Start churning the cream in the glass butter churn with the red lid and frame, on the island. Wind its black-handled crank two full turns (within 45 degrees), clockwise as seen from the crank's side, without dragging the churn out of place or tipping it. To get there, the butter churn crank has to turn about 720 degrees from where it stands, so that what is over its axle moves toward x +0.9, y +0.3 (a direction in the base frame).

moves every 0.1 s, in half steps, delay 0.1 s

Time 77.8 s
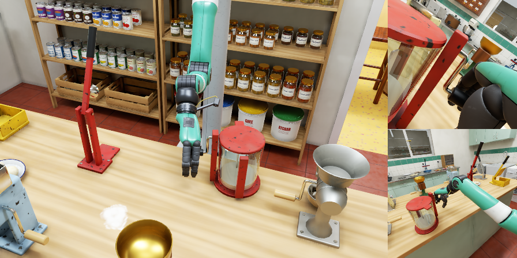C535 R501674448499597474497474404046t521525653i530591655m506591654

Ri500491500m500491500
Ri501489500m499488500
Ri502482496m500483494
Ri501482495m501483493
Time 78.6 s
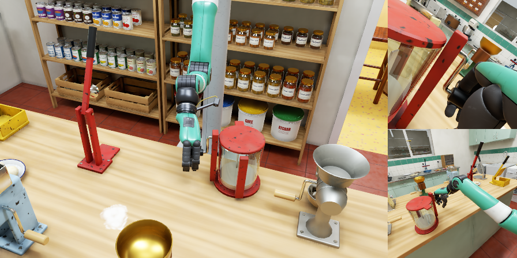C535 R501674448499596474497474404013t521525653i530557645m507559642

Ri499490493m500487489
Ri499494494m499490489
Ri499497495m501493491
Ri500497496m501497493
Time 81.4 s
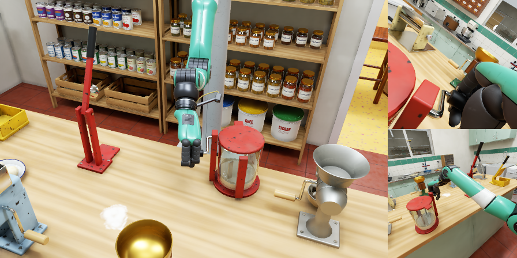C535 R500663434499597475497475403000t521524653i529540621m508544619

R501554552
R502540564
R502524572
R502504572
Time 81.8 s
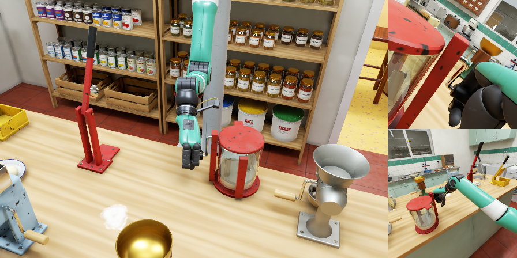C535 R501674448499596474497474404000t521525653i529540621m508544619

R502482568
R503462560
R503448552
R501434536
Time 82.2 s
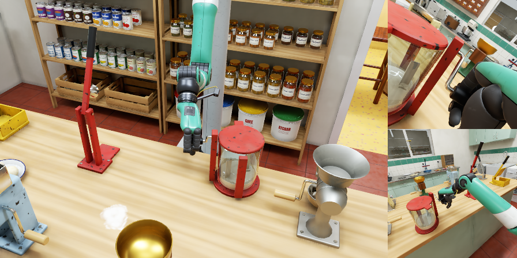C535 R501667462499596473497473404000t521525653i529540621m508544619

R500430518
R500426496
R499424478i500499499
R499434460
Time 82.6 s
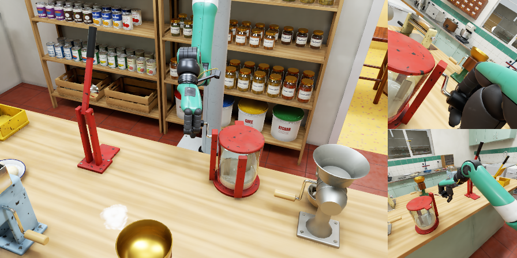C535 R501652462499596474497474404000t521525653i529540621m508544619

R499442446
R498458432
R498476428
R498498428
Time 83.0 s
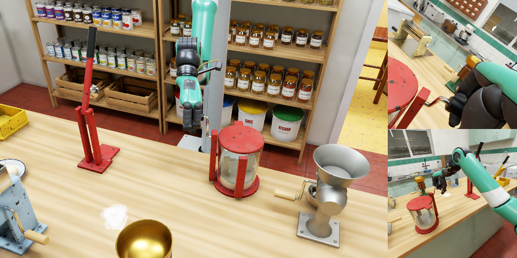C535 R501643448500597475497475403000t521525653i529540621m508544619

R498514432
R499532440
R497544452
R497556468
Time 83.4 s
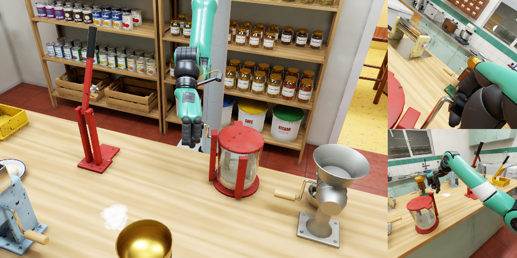C535 R500649435500597475497475403000t521524653i529540621m508544619

R500562480
R500566496
R500570510
R501568530
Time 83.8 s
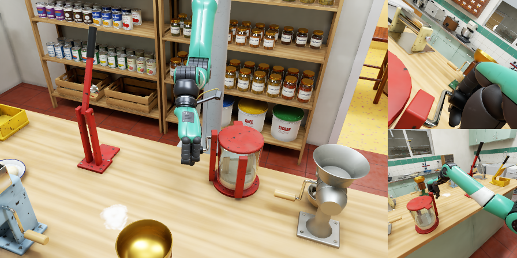C535 R500663433499597475497475403000t521524653i529540621m508544619

R501560542
R501546552
R501534556
R501518550
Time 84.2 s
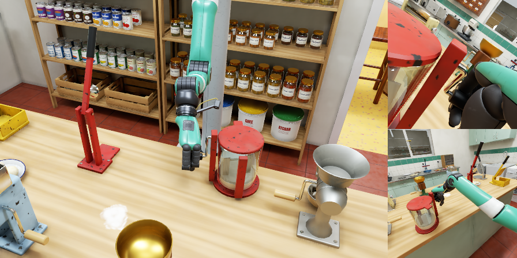C535 R501673444499596474497474404000t521524653i529540621m508544619

R501508540
R501502522i500501500
hold
hold
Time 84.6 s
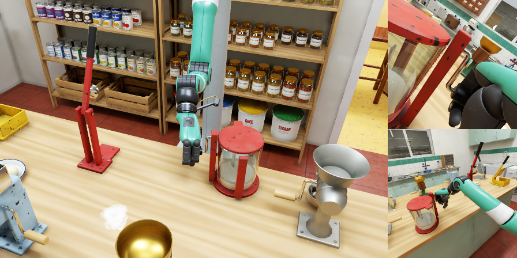C535 R501674449499597474497474404000t521524653i529541621m508544619

hold
hold
hold
hold
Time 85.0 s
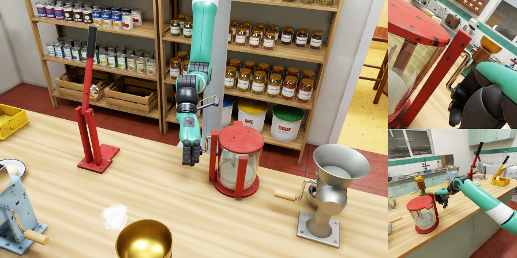C535 R501674449499597474497474403000t521524653i529541621m508544619

hold
hold
hold
hold
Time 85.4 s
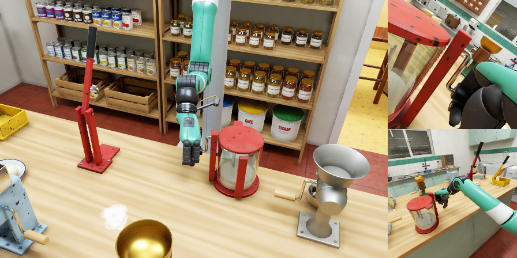C535 R501674449499597474497474403000t521524653i529541621m508544619

Rt501496500i501512514m499510513
Rt501493500i501549532m498548534
Ri501548529
Rt501496500i500542517
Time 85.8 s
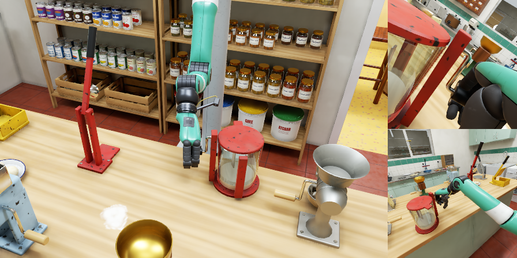C535 R501674449499597474497474403040t522519653i530579651m507580650

R500498502i499519504m499518505
R500480506t500499500
R500458512t499500500
R500434518i500501500
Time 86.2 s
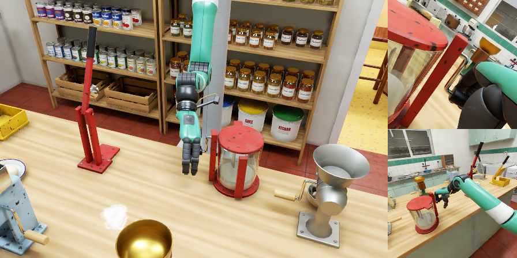C535 R501670451499597474497474404060t522518653i529598655m506597654

R501416522t499500500m500501500
R499404524
R493400526
R483406524
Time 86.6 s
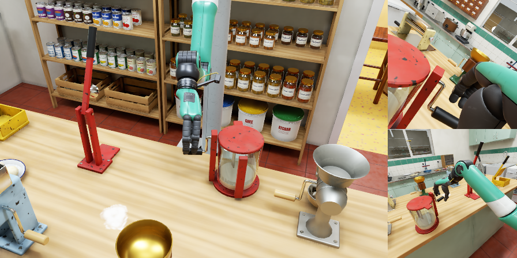C535 R500650456499596473497473404060t522518653i529598654m506598654

R475416523
R472436517
R476456513
R484478506
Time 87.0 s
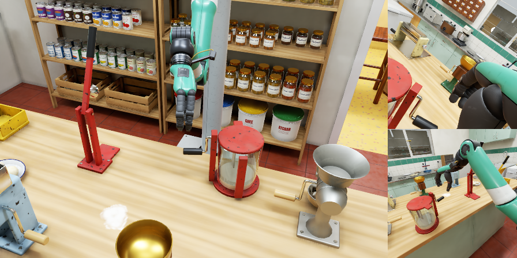C535 R495636460499596474497474404060t522518653i529598654m506598654

R494492502
hold
R500498500
hold
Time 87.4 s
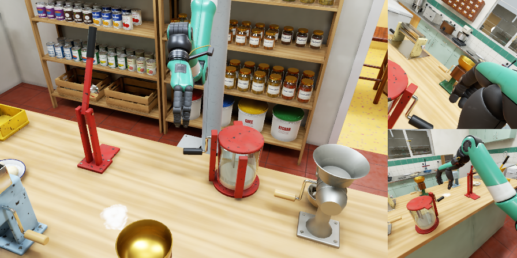C535 R494635460499597474497474403060t522518653i529598654m506598654

hold
hold
hold
hold
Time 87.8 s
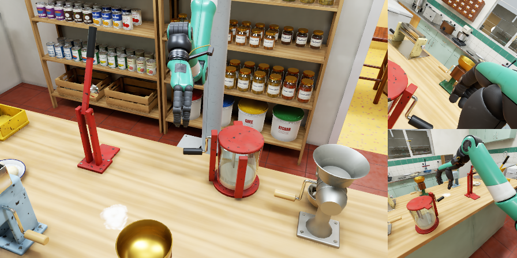C535 R494634460499597474497474403060t522518653i529598654m506598654

hold
hold
hold
hold
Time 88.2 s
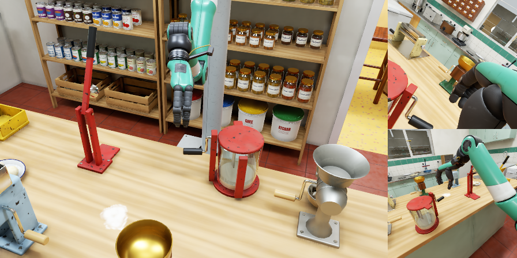C535 R494634460499597474497474403060t522518653i529598654m506598654

hold
hold
hold
hold
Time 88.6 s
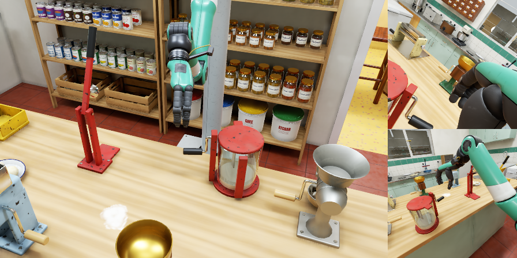C535 R494635460499597474497474403060t522518653i529598654m506598654

hold
hold
hold
hold
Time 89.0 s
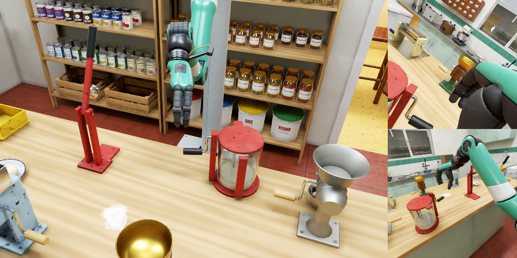C535 R494635460499597474497474403060t522518653i529598654m506598654

done
